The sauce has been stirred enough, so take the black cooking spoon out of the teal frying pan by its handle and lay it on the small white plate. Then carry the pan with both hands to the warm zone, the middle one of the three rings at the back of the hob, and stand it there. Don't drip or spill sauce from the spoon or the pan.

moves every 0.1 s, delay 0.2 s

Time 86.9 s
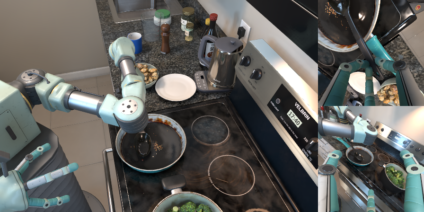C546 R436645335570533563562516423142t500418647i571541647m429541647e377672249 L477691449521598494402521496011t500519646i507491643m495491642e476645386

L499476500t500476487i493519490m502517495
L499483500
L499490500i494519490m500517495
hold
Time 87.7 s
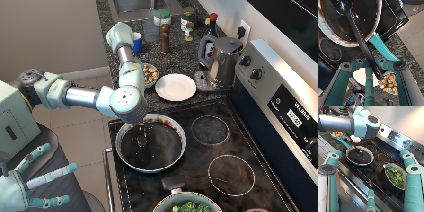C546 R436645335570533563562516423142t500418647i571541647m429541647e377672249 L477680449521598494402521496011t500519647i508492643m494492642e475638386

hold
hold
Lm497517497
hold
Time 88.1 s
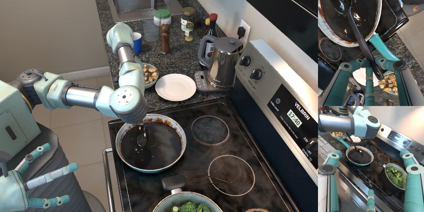C546 R436645335570533563562516423142t500418647i571541647m429541647e377672249 L477680449521598494402521496011t500520647i508492643m494492642e475638386

hold
hold
hold
hold
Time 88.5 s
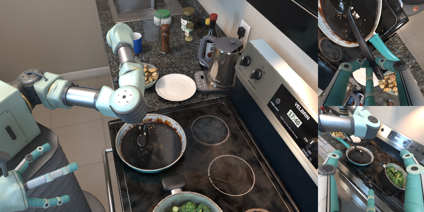C546 R436645335570533563562516423142t500418647i571541647m429541647e377672249 L477680449521598494402521496011t500519647i508492643m494492642e475638386

Lt500474485
hold
hold
hold
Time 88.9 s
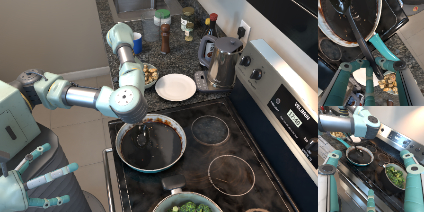C546 R436645335570533563562516423142t500418647i571541647m429541647e377672249 L477680449521598494402521496011t500519647i508492643m494492642e475638386

hold
hold
hold
hold
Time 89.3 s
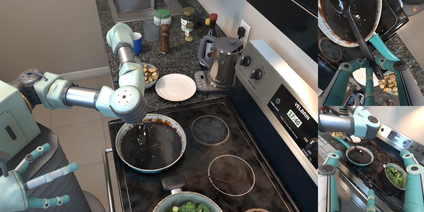C546 R436645335570533563562516423142t500418647i571541647m429541647e377672249 L477680449521598494402521496011t500519647i508492643m494492643e475638386

hold
hold
hold
hold
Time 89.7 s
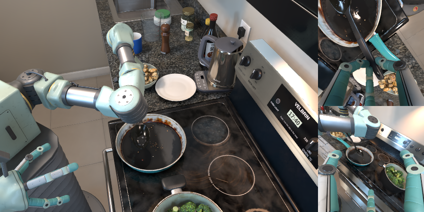C546 R436645335570533563562516423142t500418647i571541647m429541647e377672249 L477680449521598494402521496011t500519647i508492643m494492643e475638386

hold
hold
hold
hold
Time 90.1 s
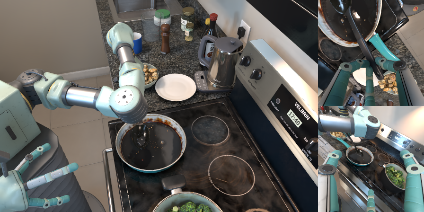C546 R436645335570533563562516423142t500418647i571541647m429541647e377672249 L477680449521598494402521496011t500519647i508492643m494492643e475638386

hold
hold
hold
hold
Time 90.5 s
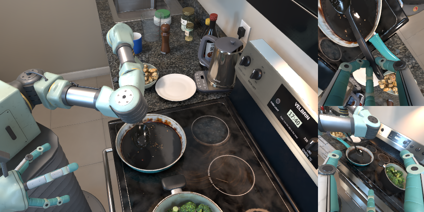C546 R436645335570533563562516423142t500418647i571541647m429541647e377672249 L477680449521598494402521496011t500519647i508492643m494492643e475638386

hold
hold
hold
hold
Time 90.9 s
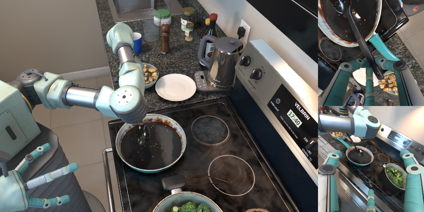C546 R436645335570533563562516423142t500418647i571541647m429541647e377672249 L477680449521598494402521496011t500519647i508492643m494492643e475638386

hold
hold
hold
hold
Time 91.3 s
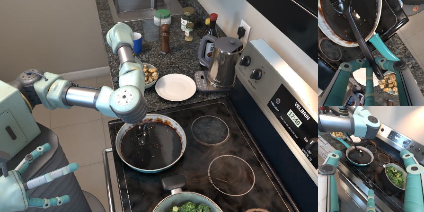C546 R436645335570533563562516423142t500418647i571541647m429541647e377672249 L477680449521598494402521496011t500519647i508492643m494492643e475638386

hold
hold
hold
hold
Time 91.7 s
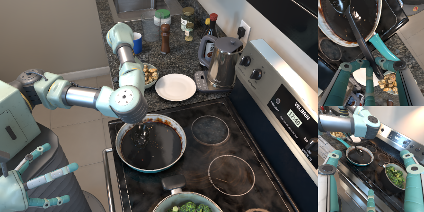C546 R436645335570533563562516423142t500418647i571541647m429541647e377672249 L477680449521598494402521496011t500519647i508492643m494492643e475638386

hold
hold
hold
hold
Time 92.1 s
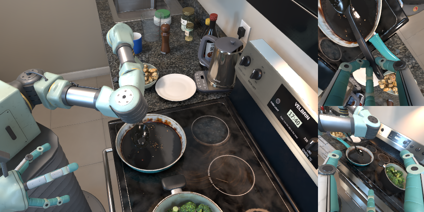C546 R436645335570533563562516423142t500418647i571541647m429541647e377672249 L477680449521598494402521496011t500519647i508492643m494492643e475638386

hold
hold
hold
hold
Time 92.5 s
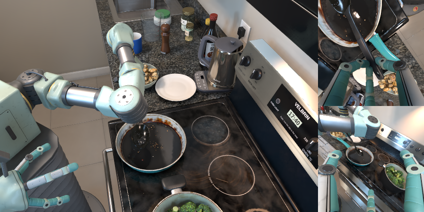C546 R436645335570533563562516423142t500418647i571541647m429541647e377672249 L477680449521598494402521496011t500519647i508492643m494492643e475638386

hold
hold
hold
hold
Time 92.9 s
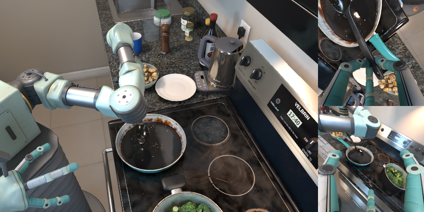C546 R436645335570533563562516423142t500418647i571541647m429541647e377672249 L477680449521598494402521496011t500519647i508492643m494492643e475638386

L499499501
L501499503
L504499507499500499500
L509500513498500499500
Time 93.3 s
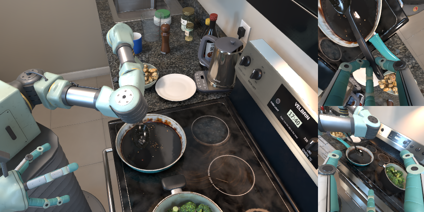C546 R436645335570533563562516423142t500418647i571541647m429541647e377672249 L477680449521598494402521496011t500519647i508492643m494492643e475638386

L514500519498499499500
L521501527497498498500
L526501533497497498500
L530502538496496497500e509496537
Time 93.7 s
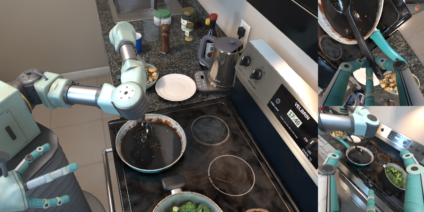C546 R436645335570533563562516423142t500418647i571541647m429541647e377672249 L480681452522597493402522495011t500519647i508492643m494492643e477637390

L531502540496496497500
L530503543496496497500
L528503545496497497500
L524505547496497497500
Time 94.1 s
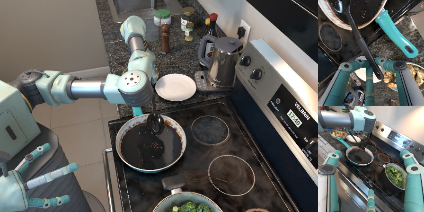C546 R436645335570533563562516423142t500418647i571541647m429541647e377672249 L492682466525596489403524490011t500519647i508492643m494492643e480634406

L520506548496496497500
L516508550496496497500
L513508551496496497500
L509509552497496496500
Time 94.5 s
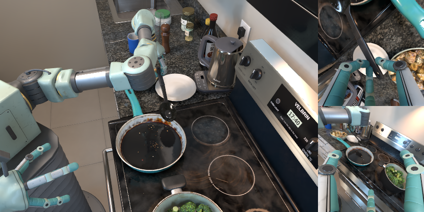C546 R436645335570533563562516423142t500418647i571541647m429541647e377672249 L501684482528595485404525485011t500519647i508492643m494492643e481633424

L505510553497496496500
L501511553496496497500
L498512554496496497500
L496512554496496497500
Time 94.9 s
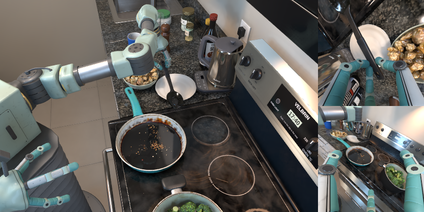C546 R436645335570533563562516423142t500418647i571541647m429541647e377672249 L505688500532593482406528479011t500519647i508492643m494492643e478634444

L495513553497496497500
L496514550497496497500
L496516545497496497500
L497521535
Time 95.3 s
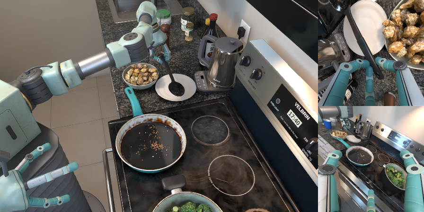C546 R436645335570533563562516423142t500418647i571541647m429541647e377672249 L505693519535592479408529474011t500519647i508492643m494492643e471638465

L497526525498498498500
L497527514
L497525507
L498520502
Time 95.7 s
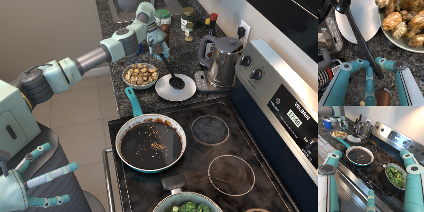C546 R436645335570533563562516423142t500418647i571541647m429541647e376673249 L505701531537590477409530470011t500519647i508492643m494492643e463644477

L498516500
L498511500
L498508500
L498504500
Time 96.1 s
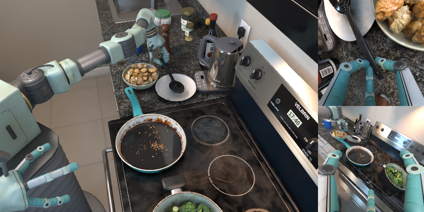C546 R437645335570533563562516423142t500418647i571541647m429541647e376673249 L504708532538590477410530470011t500519647i508492643m494492643e462648478

hold
hold
hold
hold
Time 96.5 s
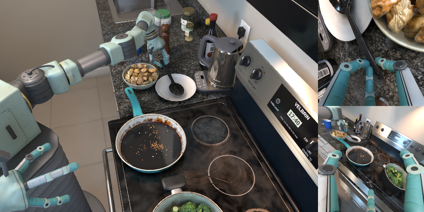C546 R436645335570533563562516423142t500418647i571541647m429541647e376673249 L504711532538590478410530470011t500519647i508492643m494492643e462650479

hold
L499498498
hold
L498498498
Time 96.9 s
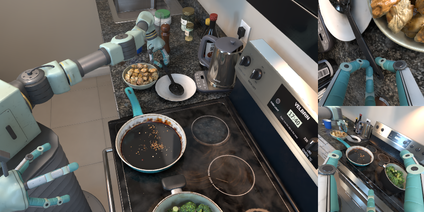C546 R436645335570533563562516423142t500418647i571541647m429541647e376673249 L504711532538590478410530470011t500519647i508492643m494492643e462650479

hold
hold
hold
hold
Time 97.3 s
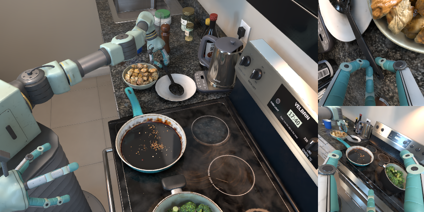C546 R436645335570533563562516423142t500418647i571541647m429541647e376673249 L504711532538590478410530470011t500519647i508492643m494492643e462650478

hold
hold
hold
hold
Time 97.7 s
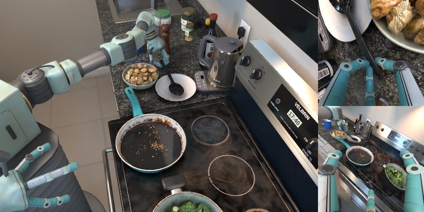C546 R436645335570533563562516423142t500418647i571541647m429541647e377673249 L504711532538590478410530470011t500519647i508492643m494492643e462650478

hold
hold
hold
hold
